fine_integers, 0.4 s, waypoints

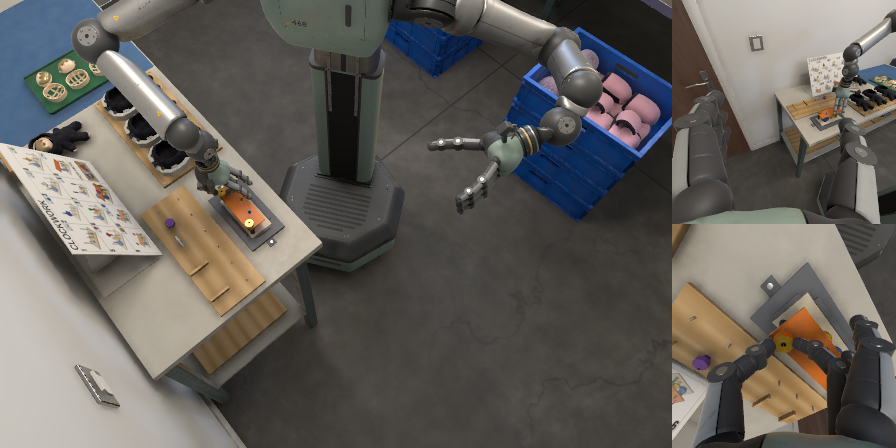R 405 -244 884, -1 1 -100, -32 95 1, 18, tips 0 -19 144, 23 79 145, 0 17 146, -23 78 145. L 438 344 1271, 52 -82 -25, -86 -51 -10, 126, tips 0 76 145, 23 -74 147, 0 -74 147, -23 -74 147. Base. Camera 1008 266 2175, -41 -12 -91, -24 97 -1
40528,-24399,88433,5056,-30954,-103,1778,0,-1879,14437,2303,7937,14476,0,1669,14649,-2303,7802,14521,43754,34439,127055,18114,-11261,14863,12610,0,7575,14485,2303,-7408,14653,0,-7408,14653,-2303,-7408,14653,0,0,0

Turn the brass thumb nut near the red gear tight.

40504,-24362,88447,4905,-30987,-90,2759,0,-2533,14455,2303,8137,14376,0,2313,14686,-2303,8003,14421,43793,34372,127071,18115,-11265,14861,12610,0,7576,14485,2303,-7410,14652,0,-7410,14652,-2303,-7410,14652,67,13,-2
